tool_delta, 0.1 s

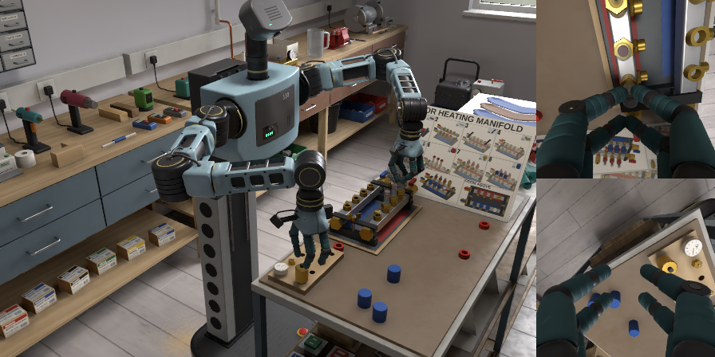R 79 717 999, 1 100 1, -36 0 93, 30, tips 19 -23 131, 19 23 131, -19 23 131, -19 -23 131. L 403 751 1445, -1 100 0, -70 0 72, 2, tips 21 13 130, 19 -5 128, -19 -6 128, -19 5 128. Base. Camera 889, -1 46 89, 100 2 0

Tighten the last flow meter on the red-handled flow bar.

R497502499500500500499t499501500i500500500m500500500r500500500 L491492500500499563498t498493497i500508496m500508496r500491496 B500500500
